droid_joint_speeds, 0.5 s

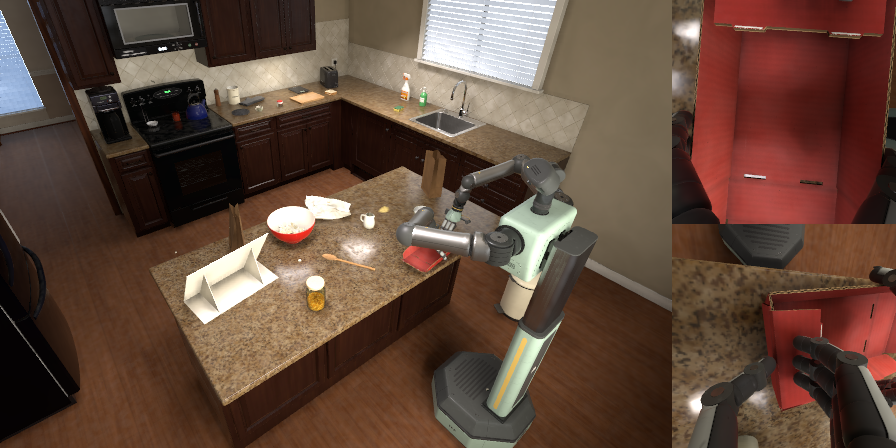R joints 99 38 -111 108 -58 8 65, 502 -106 993, -1 28 -96, -10 96 28, 17, tips 0 -18 145, 23 19 147, 0 17 147, -23 17 147. L joints 86 33 -102 106 -57 -6 165, 503 42 950, 8 -33 -94, -99 -10 -5, 126, tips 0 101 126, 23 -95 134, 0 -99 131, -23 -102 129. Torso joints 823. Base. Camera -435 1450 2303, 63 -51 -59, -63 -78 0

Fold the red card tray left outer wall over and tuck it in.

[-0.04, 0.00, -0.02, -0.03, 0.03, -0.03, -0.03, 0.86, 0.000, 0.000, 0.000, 0.000, -0.004, -0.002, 0.000, 0.000, 0.000, 0.000, 0.000, 0.000, 0.00, 0.00, 0.00, -0.01, 0.00, 0.00, 0.00, 0.00, 0.000, -0.003, 0.001, 0.000, 0.000, 0.000, 0.000, 0.000, 0.000, 0.000, -0.001, -0.002, 0.000, 0.000, 0.000, 0.000]
